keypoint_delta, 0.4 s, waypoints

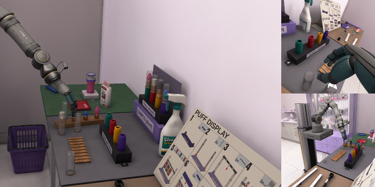R -229 497 1264, 39 90 19, 52 -4 -85, 29, tips 13 18 105, 18 60 105, 4 60 105. Base. Camera 623, 3 32 95, 100 -9 0

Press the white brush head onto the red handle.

R496511582402521455414525452t500500500i500500500m500500500 B500500500
